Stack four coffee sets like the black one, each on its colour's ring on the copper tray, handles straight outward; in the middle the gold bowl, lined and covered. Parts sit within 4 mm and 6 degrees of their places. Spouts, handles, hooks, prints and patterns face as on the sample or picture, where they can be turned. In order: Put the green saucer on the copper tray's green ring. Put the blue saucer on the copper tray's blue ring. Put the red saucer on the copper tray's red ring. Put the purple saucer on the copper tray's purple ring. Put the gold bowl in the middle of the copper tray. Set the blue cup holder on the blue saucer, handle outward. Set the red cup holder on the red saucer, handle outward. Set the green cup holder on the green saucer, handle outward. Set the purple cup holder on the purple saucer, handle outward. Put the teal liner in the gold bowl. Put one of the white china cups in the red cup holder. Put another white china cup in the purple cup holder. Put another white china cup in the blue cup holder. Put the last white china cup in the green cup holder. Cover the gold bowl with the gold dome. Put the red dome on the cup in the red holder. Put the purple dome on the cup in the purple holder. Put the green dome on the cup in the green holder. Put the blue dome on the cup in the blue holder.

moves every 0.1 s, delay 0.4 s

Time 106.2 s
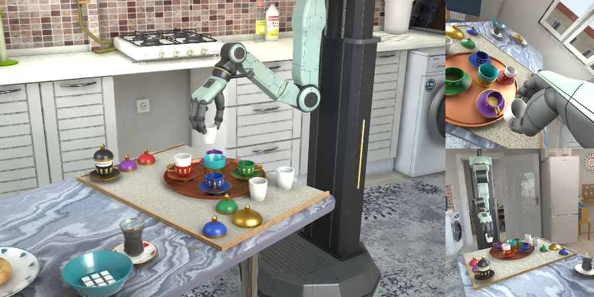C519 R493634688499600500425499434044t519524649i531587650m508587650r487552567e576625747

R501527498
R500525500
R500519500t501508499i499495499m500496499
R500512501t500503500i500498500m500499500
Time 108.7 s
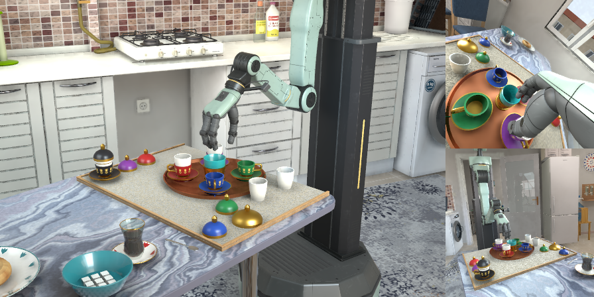C519 R505639661499600499426498432057t519518649i531594650m508594650r487548579e573625744

R525503451499498500500
R525504452500497500500
R523505457
R519506463499498500500
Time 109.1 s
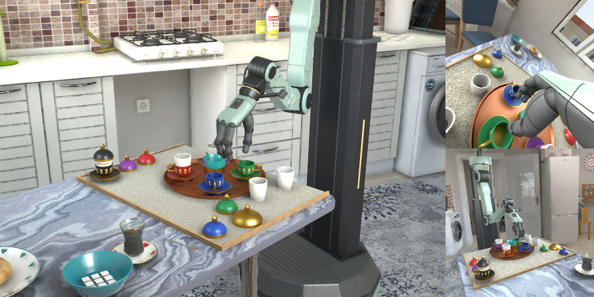C519 R517640639499600500428499431057t519518649i531594650m508594650r487548579e569624732

R513507474
R507507485499499500500
R502505494
hold
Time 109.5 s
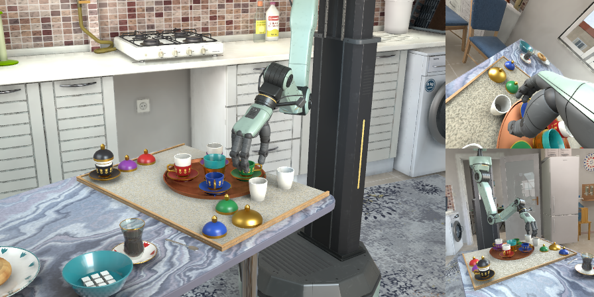C519 R527642619499600500430499428057t519518649i531594650m508594650r487548579e568621720

hold
hold
hold
R500510500
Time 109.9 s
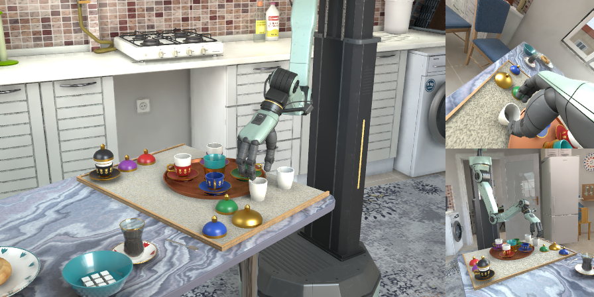C519 R529643615499600499431499428057t519518649i531594650m508594650r487548579e568620718

R500518500
R500520500
R500517500t500502500i499497500m500498500
R500512501t500506500i499494500m500494500
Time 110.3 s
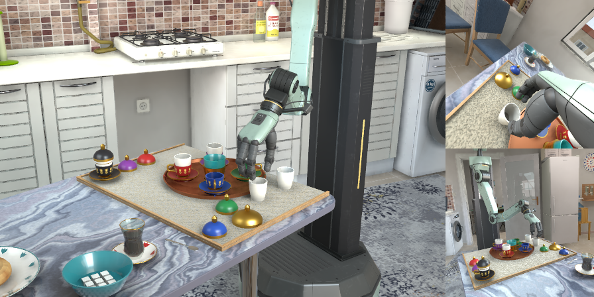C519 R529645615499600499431499428057t519518649i531594650m508594650r487548579e568621718

R500507501t500509500i500491500m500491500
R500503500t500510500i500494500m500494500
Rt500499500i500498500m500494500
Rt501502499i500498499m500498499
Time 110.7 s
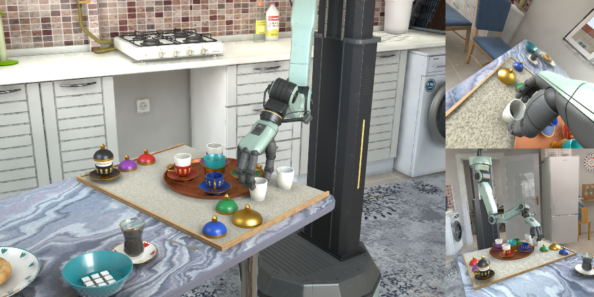C519 R529652615499600499431499428053t519519649i531592650m508592650r487548579e568621720

Rt501506499i500496499m500497499r500500498
R500500500t501512498i500495499m500497498r500500496
R500497500
R500491500t501511498i499494499m500495498r500500496
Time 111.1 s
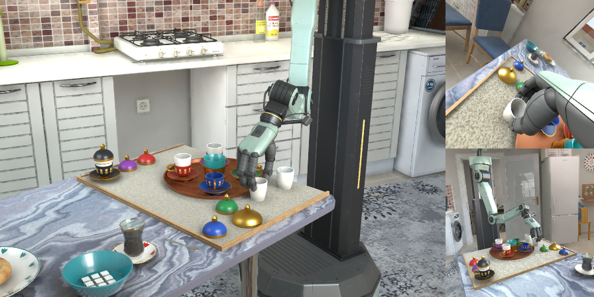C519 R529652615499600499431499428046t519522649i531587650m508587650r487548579e568621721

R500486500r500500497
R500486500r500500497
R500488500m499495499r500501497
R500494500
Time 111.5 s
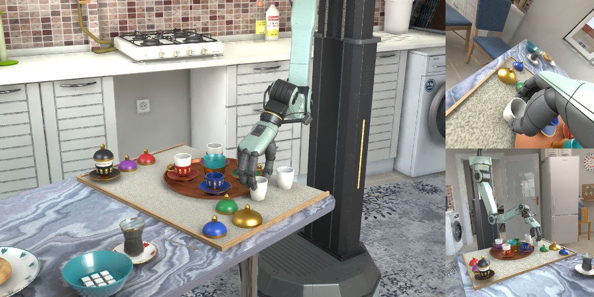C519 R529650615499600499431498428044t519524649i531587650m509587649r487549575e568621720

Rr500501497
hold
Rr500501497
R500499500
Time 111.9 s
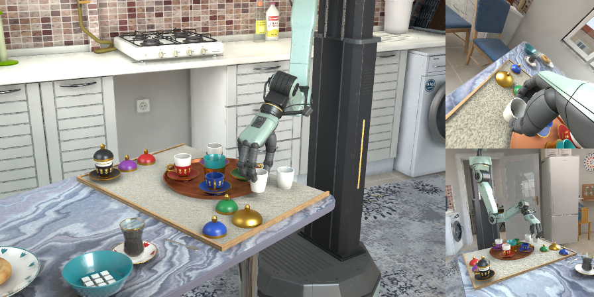C519 R529645615499600499431498428044t520524648i531587650m508587649r487549571e568621718

R497493502
R492487503t500510498r499501499
R481485507
R470486512
R463488516
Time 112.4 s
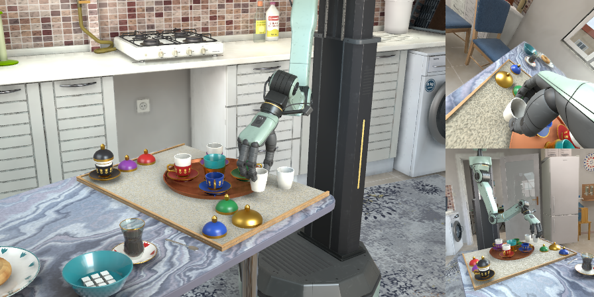C519 R529644616499600499431499428044t520524648i531587650m508587650r487550568e568621718

R459490517
R459493517
R462496515
R470501512500500500500
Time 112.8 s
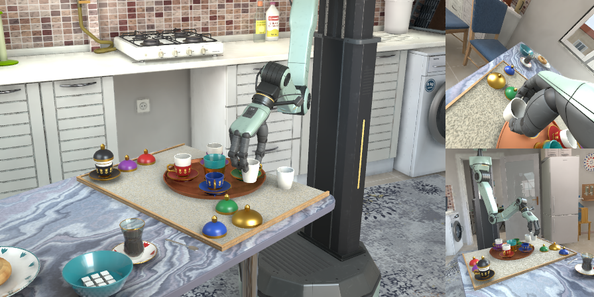C519 R519638619499600499431498428044t519524648i531587650m508587650r486551567e563620717

R480507508
R490518504
R497526502
R500525501
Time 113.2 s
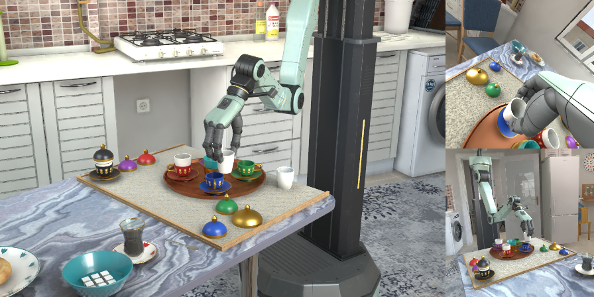C519 R502634626499600499431499428044t519524648i531587650m508587650r486551567e558619718

R500518500t500508499i500495499m500497499
R501512500t500503500i500498500m500499500
R501508500t500499500i500501500m500501500
hold
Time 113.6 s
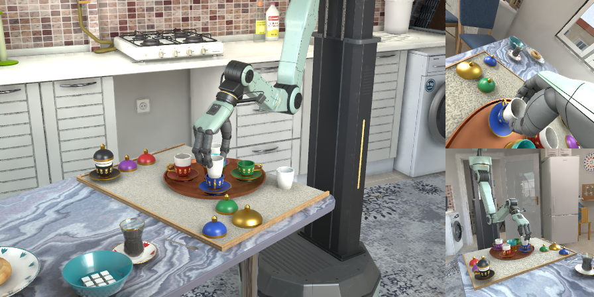C519 R498643628499600499431499428044t519524648i531587650m508587650r486551567e559620721

Rt500499500i500501500m500501500
Ri500501500m500501500
Rt500497500i500503500m500503500
Rt500496500i500504500m500504500
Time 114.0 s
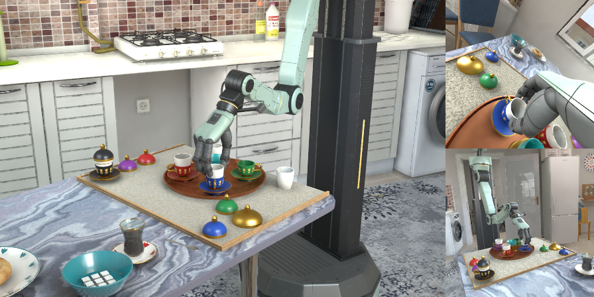C519 R498647628499600499431499428046t519522648i531588650m508588650r486551567e559621722

Ri500504500m500504500r500500501
Rt500499500i500503500m500503500r500498505
Rt501500500r501499506
R500499500r501499506
R500495500r500499507
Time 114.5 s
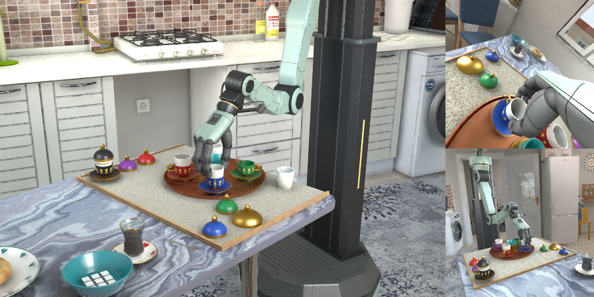C519 R498647628499600499431499428054t519518648i531592650m508592650r486551568e559621722

R500488500r500499506
R503483500i500501500m500501500r500499504
R515482502
R529486505r500500501
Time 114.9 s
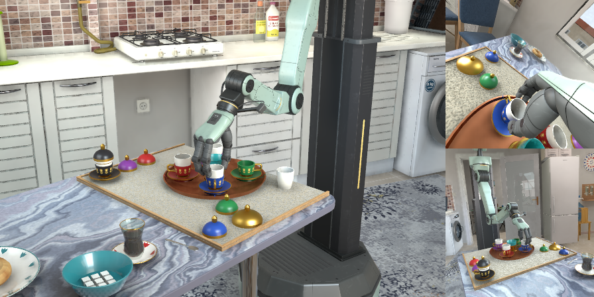C519 R498646628499600499431499428056t519518648i531593650m508593650r487550575e559621722

R542493507r500500501
R550499508
R552504508
R552506508
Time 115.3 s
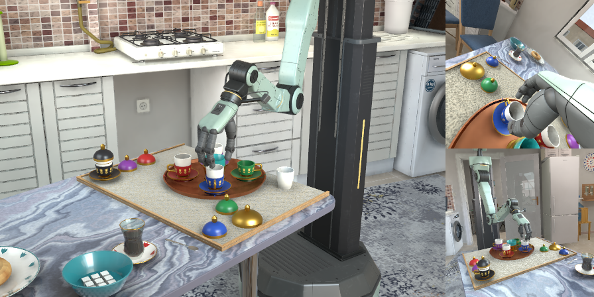C519 R504638629499600499431498428057t520518648i531594650m508594650r487549579e561621722

R552506509
R551507509
R546509507
R538509505
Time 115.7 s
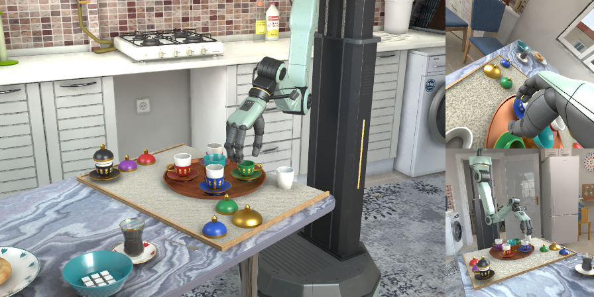C519 R527638633498600499431498428057t520518648i531594650m508594650r487549580e570624730

R525510504
R513509502
R505506500
hold
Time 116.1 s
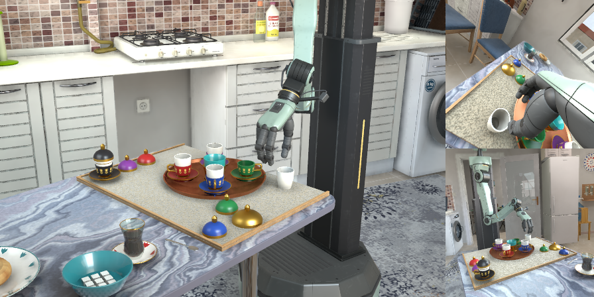C519 R547641636498600499431498428057t520518648i531594650m508594650r487549580e574625738

R500501500
hold
R500503500
R500512500
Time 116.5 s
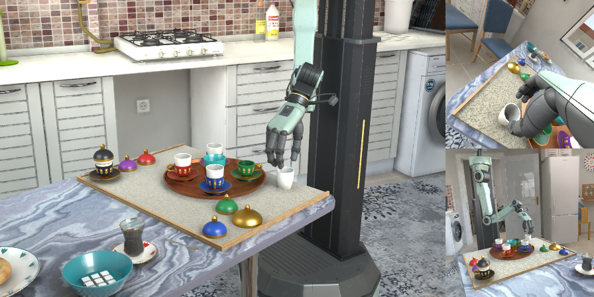C519 R551643637499600499431499428057t520518648i531594650m508594650r487549580e575625740

R500519500
R500519500
R500516501t500502500i500497500m500498500
R500510500t500506500i500494500m500494500
R500506500t500509500i500491500m500491500
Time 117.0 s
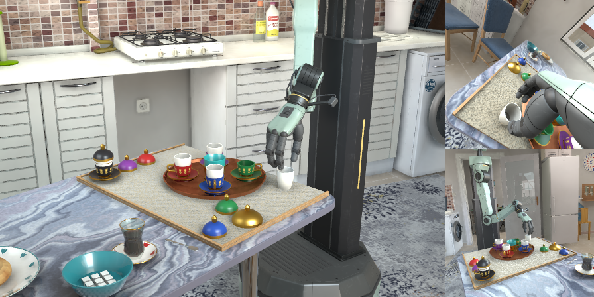C519 R551646637499600499431499428057t520518648i531594650m508594650r487549580e575625741

Rt500502500i500499500m500497500
Rt500503500i500499500m500499500r500500499
Rt500507499i499498499m500498499r500500496
R500501500t501509499i499495499m500496499
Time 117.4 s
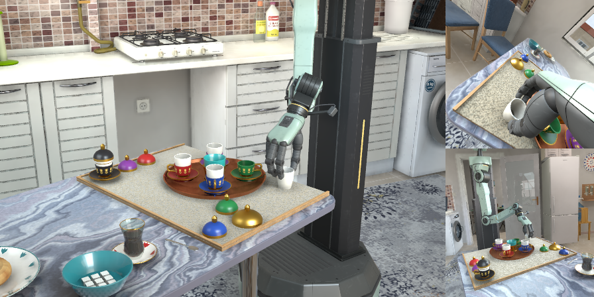C519 R551652637499600499431499428050t520521648i531590650m508591650r487549580e575625743

R500499500r500500496
R500496500t500509499i500495500m500494499r500500497
R500490500r500500497
R500486500t500510499i500494500r500500497
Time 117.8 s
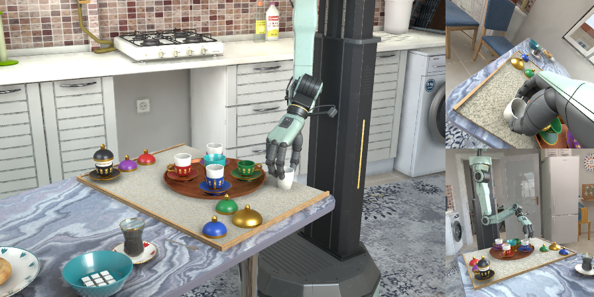C519 R551652637499600499431499428045t520524648i531588650m508589650r487549577e575625743

R500486499i499495499r500501497
R500489500
R500495500t501510498r500501497
hold
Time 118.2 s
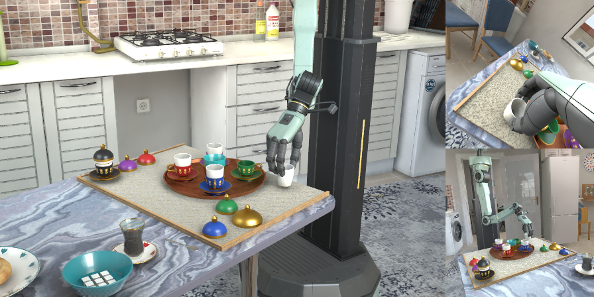C519 R551648637499600499431499428044t519524649i531587650m508588650r487549573e575625742

Rr500501497
hold
R499499501
R496492502
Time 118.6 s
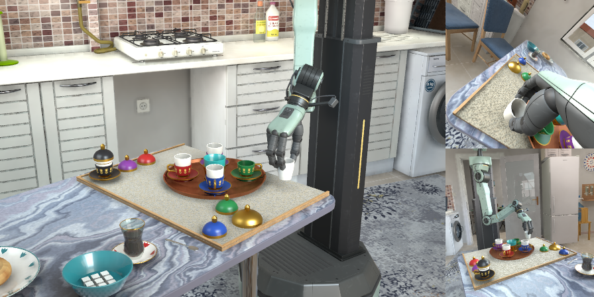C519 R551645637499600499431499428044t519524649i531587650m508588650r487550570e575625740

R491486505
R481485511
R471486516
R465488520
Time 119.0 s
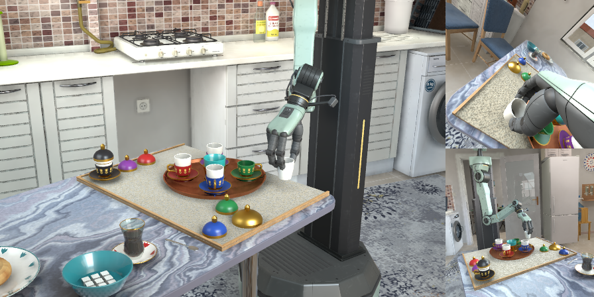C519 R550643637499600499431499428044t519524649i531587650m508588650r487551568e575625740

R463491522
R463494522
R467497519
R475502514
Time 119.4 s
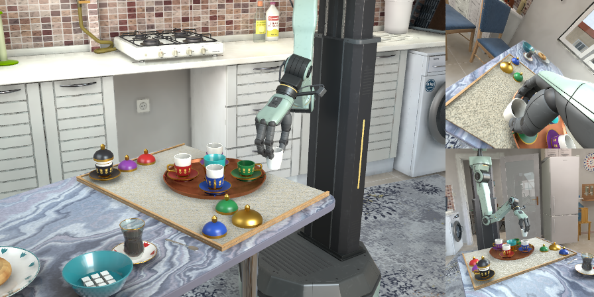C519 R538636644499600499431499428044t519524649i531587650m508588650r487551568e574625741

R483509510
R492520505
R498526501
R500523500
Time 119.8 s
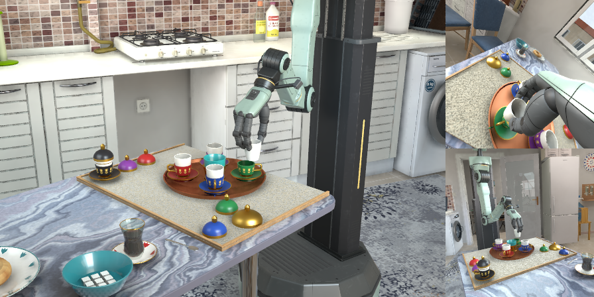C519 R524635652500600499431499428044t519524649i531587650m508588650r487551568e574625743

R500517500t501507499i500497499m500497499r500501500
R501512500t500502500i500499500m500499500r500501500
R501507500t500499500i500501500m500501500r500499500
R500503500r500499500
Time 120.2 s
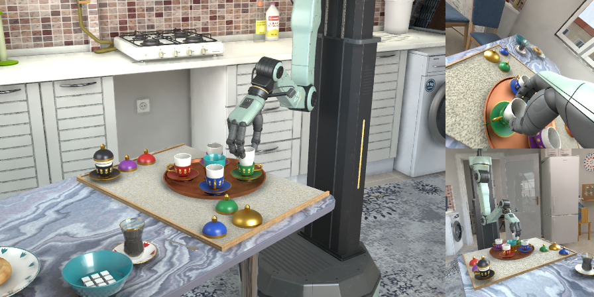C519 R522644653499600499431499428044t519524649i531587650m508588650r487551568e576625747

Rt500499500i500501500m500501500
Rt500499500i500501500m500501500
Rt500496500i500504500m500504500
Rt500495500i500505500m500504500r500499504
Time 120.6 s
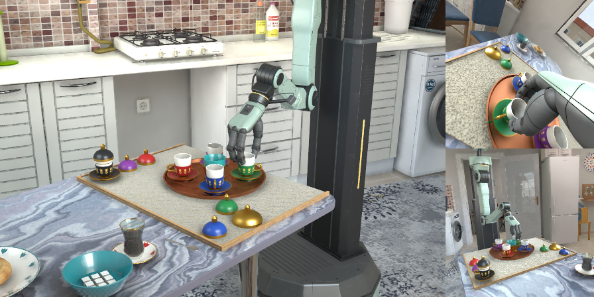C519 R522647653499600499431499428047t519522649i531589650m508590650r487550568e576625749

Rt500497500r500499506
Rr500497508
R500500500r500499507
R500498500r500500506
R500493500
R500485500r500500502
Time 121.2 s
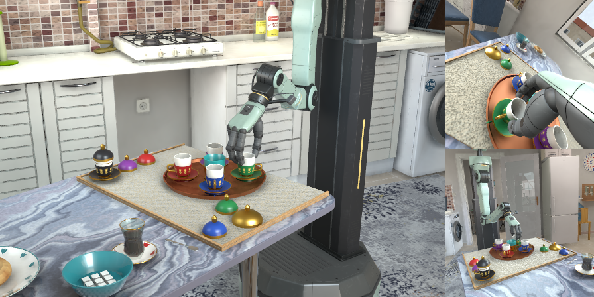C519 R522647653499600499431499428056t519518649i531594650m508594650r487549572e576625749

R500479500
R500478500
R500484500
R500493500
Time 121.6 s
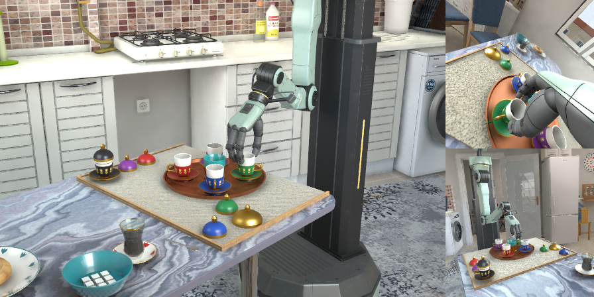C519 R522644653499600499431499428056t519519649i531594650m508594650r487549579e576625747

hold
R500501500
hold
Rt500499500i500501500
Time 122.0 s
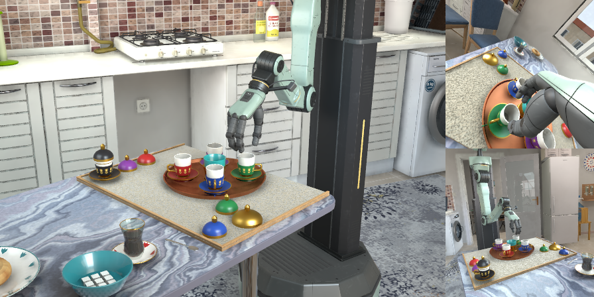C519 R522636653499600499431498428056t519519649i531594650m508594650r487548580e574625744

Rt500493501i498508501m499491497
Rt500483502i494518502m498473479
Rt500474500i491525500m499462457
Rt501479499i493521498m501469450
Rt500485497i494513496m502486462
Rt500493498m501499483
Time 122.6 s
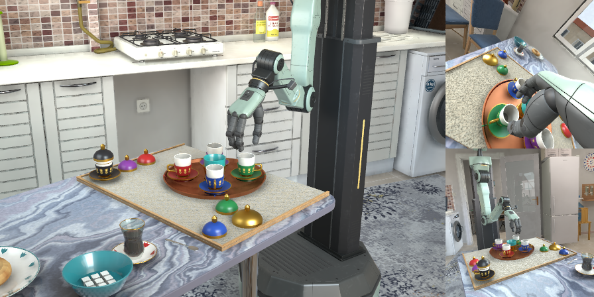C519 R522636653499600499431499428062t519511650i529602651m507582645r487548580e574625744

Ri498503499m500500492
hold
hold
hold
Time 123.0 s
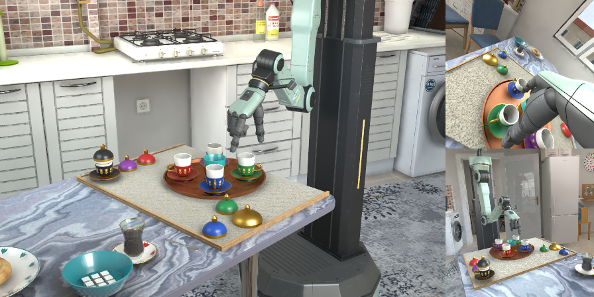C519 R522636653499600499431499428080t519489648i520624649m508553593r487548580e574625744

hold
R500502491t500507501i500497501
R499502480t500511501i500494502
R499503467499500501500t500513501i500491502
R499504458t500512500i500489501
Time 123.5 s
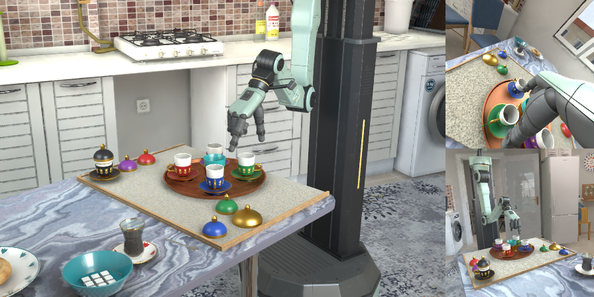C519 R522636653499600499431499428082t519487647i520625648m508553590r487548580e574625744

R498504452t500511500i500489500
R498504449t500511500i500491499
R498505448t500511500i500491500
R499505447499499501500t500511500i500491500
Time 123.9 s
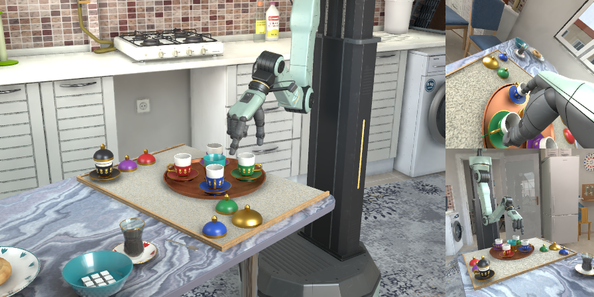C519 R522637642498600499431498428066t519499649i520617651m508553590r487548580e570624734

R499504447498499501500t500510500i500490500
R498504448t500510500i500489500
R498505447t500509500i500489500
R498506448t500509500i500489500
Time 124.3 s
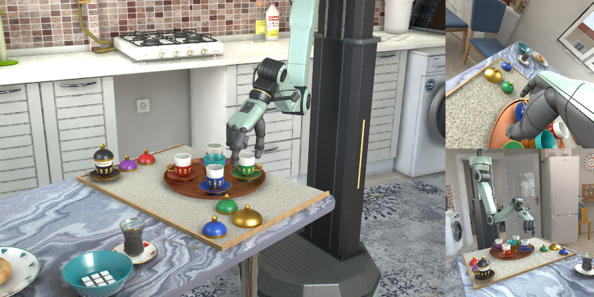C519 R521638620498600499431498428047t519513649i520605650m508553590r487548580e565620716

R498507453498500501500t500509500i500489500
R499507460t500509500i500489500
R499507472t500501500i500495500
R499507484t501503499i501494499m500500499r500500499
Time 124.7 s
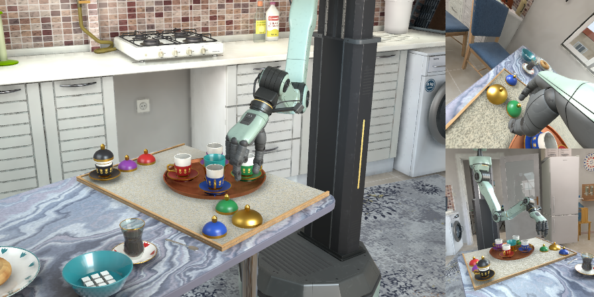C519 R520640596498600498431497427028t519524649i520592650m508552590r487548580e561612698

R499506494t500500499i500497500m501500500r500500501
R500503499t500504500i500495500m500500501r500500501
Rm500500501r500500501
R500501500
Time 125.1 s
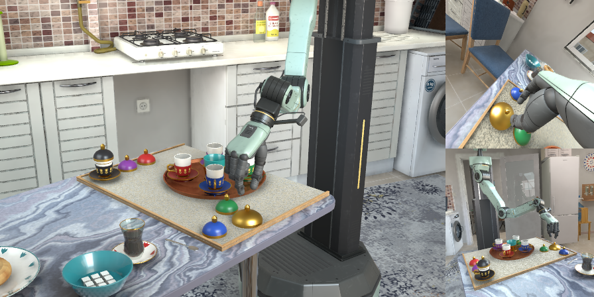C519 R520643581497600498432496427016t519532649i520581650m508552589r487548580e560605689

R500503500i500497499r500500499
R500512500t500501500i500499500
R499521501i500501500
R499524501i500501500
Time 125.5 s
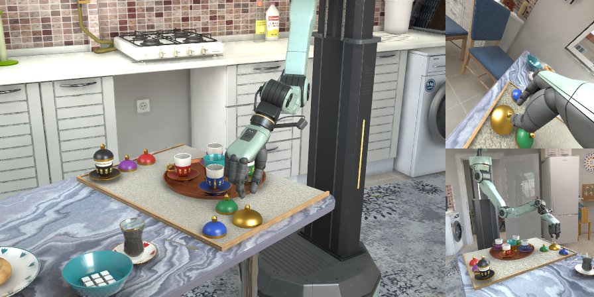C519 R520643580497600497432496427010t520535649i521577650m508552590r487548580e560605689

R500522500t500502500i500499500
R500514500t500505500i501496500
R500507500i500496500
Rt500505500i501495500
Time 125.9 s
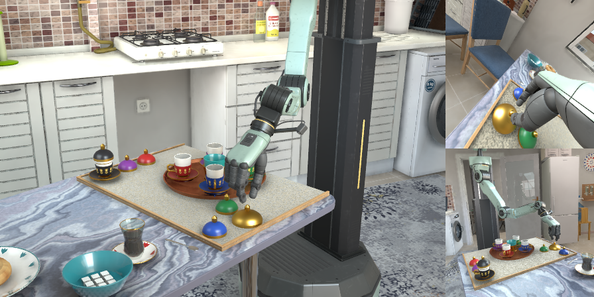C519 R520649580497600497432496427009t520536649i521576650m508552590r487548579e560606690

Rt500505500i500496500
Ri501495500
Rt500503499i500497499m500500499
R500500500t500506497i501493497m500500497r500500497
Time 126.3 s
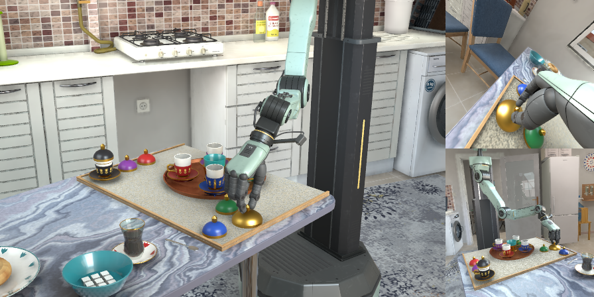C519 R520654580497600497432495427003t520540649i521572650m508552590r487548579e560606690

R500498500t501510496i502491496m500499496r500500496
R500491500m500500496
R500485500m500500496r500500497
R500485499i501491498m500500496r500500497
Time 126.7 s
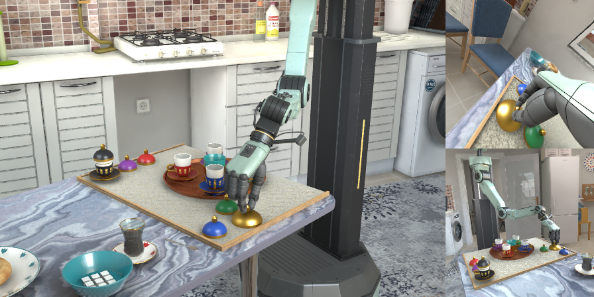C519 R520654580497600497432495427001t520541649i521571651m508552589r487548579e561606690

R500488500m500500496r500500497
R500494500m500500496r500501497
R500499500i501491497m500500496r500501497
hold
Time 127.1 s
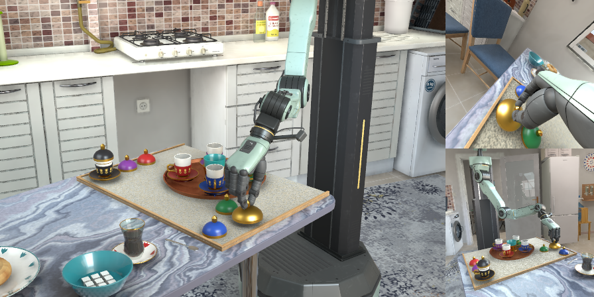C519 R520650580497600497432495427000t520542648i522570650m508552584r487548575e560606690

Rm500500497r500501497
R500500500
R499493502m500501498r500501498
R498485506
